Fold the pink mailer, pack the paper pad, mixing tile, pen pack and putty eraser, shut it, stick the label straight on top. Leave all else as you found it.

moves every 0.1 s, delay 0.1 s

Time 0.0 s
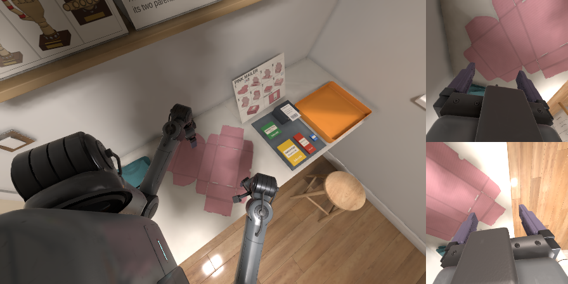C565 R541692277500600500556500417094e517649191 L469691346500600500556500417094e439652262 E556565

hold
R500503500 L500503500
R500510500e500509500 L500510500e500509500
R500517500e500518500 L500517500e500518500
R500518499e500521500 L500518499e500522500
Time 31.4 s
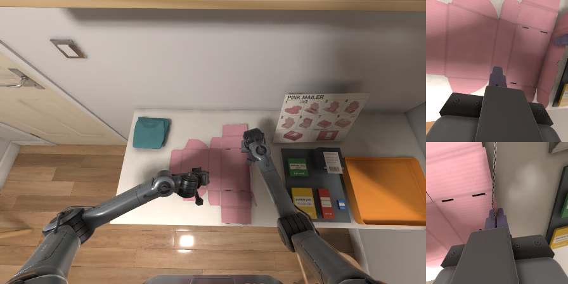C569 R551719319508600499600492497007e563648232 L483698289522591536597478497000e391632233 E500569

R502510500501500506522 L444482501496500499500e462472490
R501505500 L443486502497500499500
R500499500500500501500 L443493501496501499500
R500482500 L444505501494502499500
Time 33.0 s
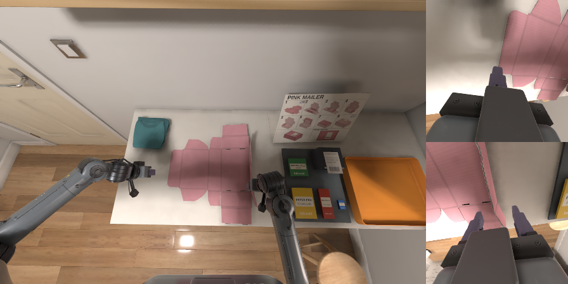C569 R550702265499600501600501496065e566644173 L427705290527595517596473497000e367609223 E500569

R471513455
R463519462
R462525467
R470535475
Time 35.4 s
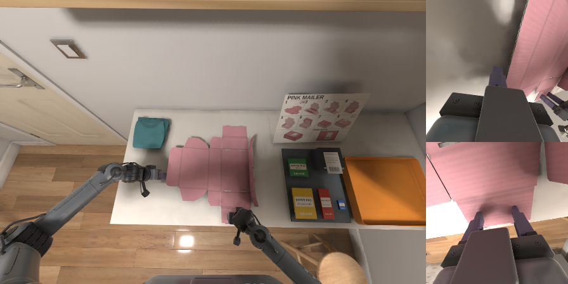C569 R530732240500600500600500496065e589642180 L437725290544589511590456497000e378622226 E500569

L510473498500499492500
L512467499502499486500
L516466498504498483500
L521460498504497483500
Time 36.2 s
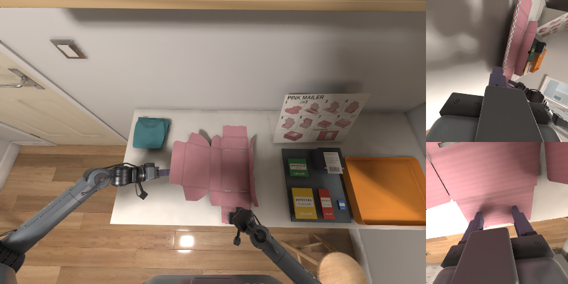C569 R530732240500600500600500496065e589642180 L454692289576562521564423499000e370615216 E500569

L539463498501498486500
L542470498501499488500e507509500
L542479498500499492500
L540494499500500495500
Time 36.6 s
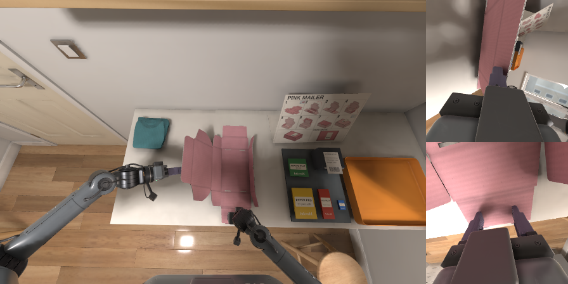C569 R530732240500600500600500496065e589642180 L472679289584548524550413499000e372618215 E500569

L537510498500500497500
L530525498499501498500
L523536498
L516542499500501501500
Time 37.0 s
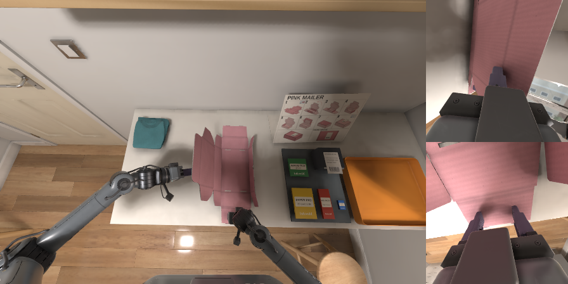C569 R530732240500600500600500496065e589642180 L485689289586545523547412499000e383629217 E500569

L511545498500501503500
L508546500500501504500
L509548499499501504500
L511547499499501504500
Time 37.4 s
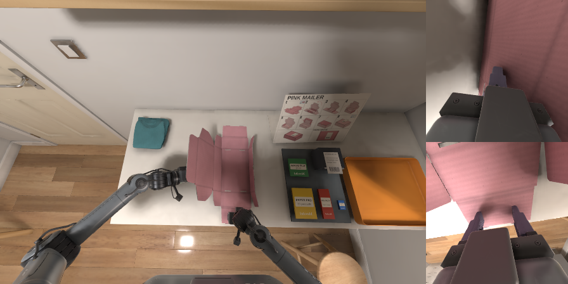C569 R530732240500600500600500496065e589642180 L490709288585549521551414499000e393636221 E500569

L513543499499501504500
L514532499500500504500
L514520498501498505500
L515504498503495507500
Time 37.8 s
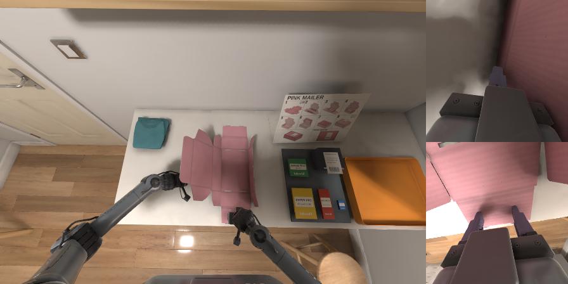C569 R530732240500600500600500496065e589642180 L496723288582554521555417498000e403641224 E500569

L516490498505494510500e498502487
L520485498504495516500
L523486498502497521500
L527490498501499524500
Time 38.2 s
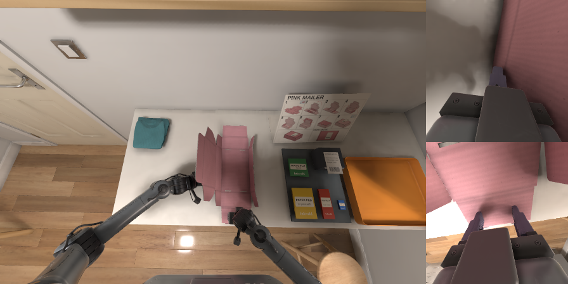C569 R530732240500600500600500496065e589642180 L504719288566569529573431498000e405643221 E500569

L528494498501500525500
L528499498500500523500
L525504498500500520500
L522508498499500516500
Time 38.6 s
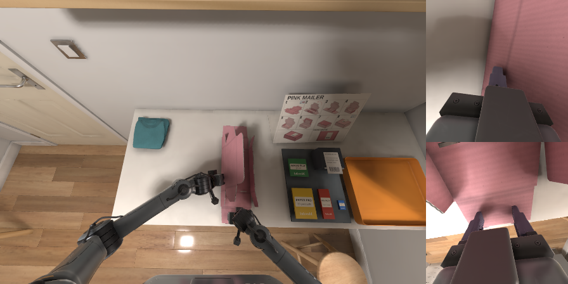C569 R530732240500600500600500496065e589642180 L515719288538588529592461498000e419646228 E500569

L518509498499501513500
L514509498499501510500
L510509498499500508500
L508509498499500505500
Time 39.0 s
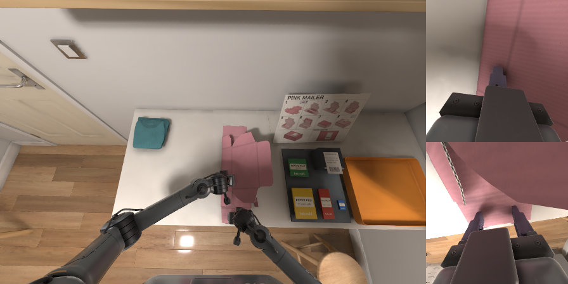C569 R530732240500600500600500496065e589642180 L521722288523593528597477497000e431647233 E500569

L508509498499500502500
L507510498
L507511498
L506511498
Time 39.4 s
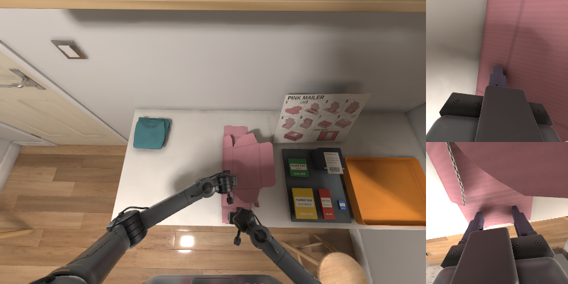C569 R530732240500600500600500495065e590642180 L522723288520594527598480497000e434647234 E500569

hold
hold
hold
hold
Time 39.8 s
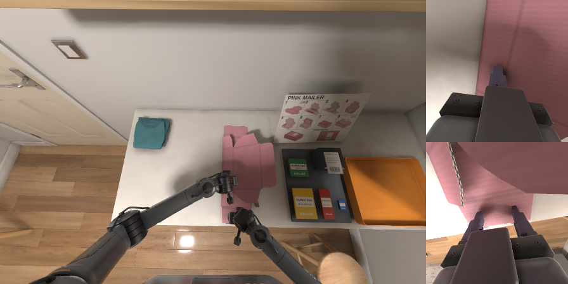C569 R530732240500600500600500495065e590642180 L522723288520594527598480497000e434647234 E500569

hold
hold
hold
hold
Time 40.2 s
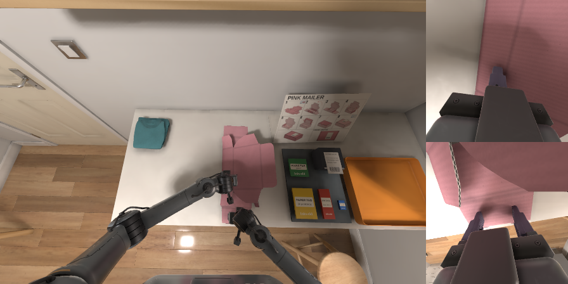C569 R530732240500600500600500495065e590642180 L522723288520594527598480497000e434647234 E500569

hold
hold
hold
hold
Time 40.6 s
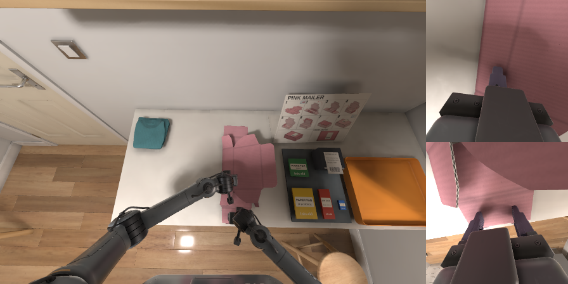C569 R530732240500600500600500495065e590642180 L522724288521594527598479497000e434647234 E500569

hold
hold
L503507498500500500500
hold
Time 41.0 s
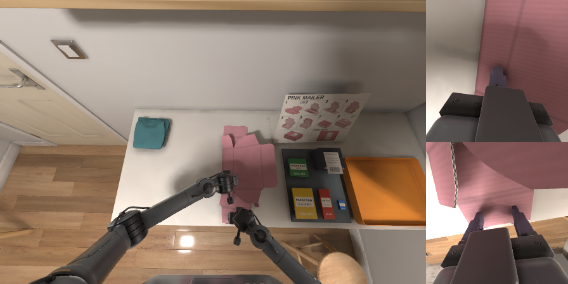C569 R530732240500600500600500495065e589642180 L522724288520594527598480497000e434647234 E500569

hold
hold
hold
hold
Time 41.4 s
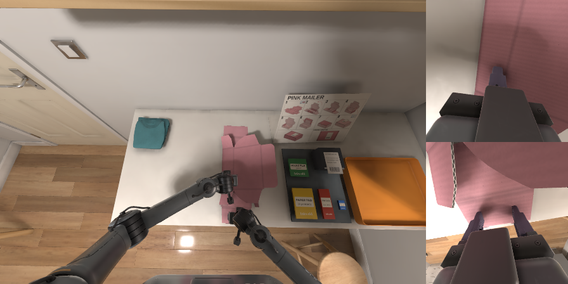C569 R530732240500600500600500495065e589642180 L522724288520594527598480497000e434646234 E500569

hold
hold
hold
hold
